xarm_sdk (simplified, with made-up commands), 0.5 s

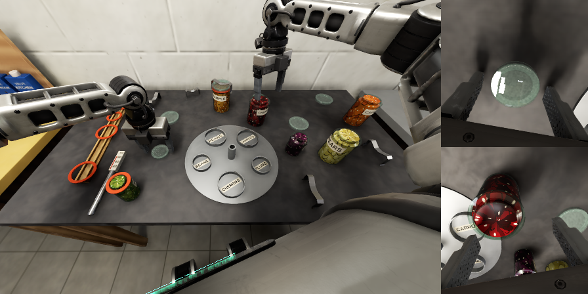R 496 -342 134, -17 -4 -98, 21 -98 0, 88. L 472 63 22, 0 -1 -100, -33 -95 1, 73. Base. Head -20 52. Camera 111 -25 423, 58 -21 -78, -34 -94 0
right.set_servo_cartesian([496.3, -341.9, 133.8, -180.0, 10.1, 12.4])
right.set_gripper_position(680)
left.set_servo_cartesian([472.3, 63.0, 22.0, 179.6, 0.0, -19.1])
left.set_gripper_position(566)
base.move(0.0, 0.0, 0.0)
head.move(-20.1, 51.6)

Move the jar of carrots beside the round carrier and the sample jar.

right.set_servo_cartesian([452.3, -458.4, 142.6, -180.0, 3.1, 9.0])
right.set_gripper_position(703)
left.set_servo_cartesian([471.9, 62.5, 14.9, 179.6, 0.0, -19.1])
left.set_gripper_position(327)
base.move(-0.3, 0.0, 0.0)
